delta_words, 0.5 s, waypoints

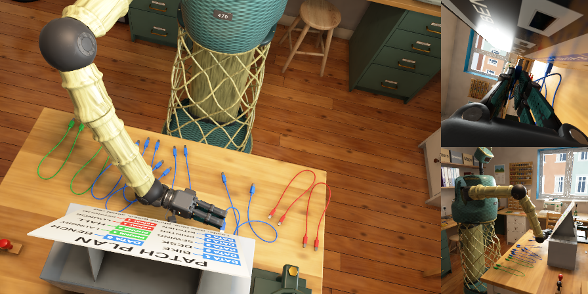R 115 1005 325, 94 0 -34, 0 100 0, 11. Base. Camera 1146, 10 86 49, 99 -12 0

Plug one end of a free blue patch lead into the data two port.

R down 58 away 3 tipaway 0 close 11 B500500500
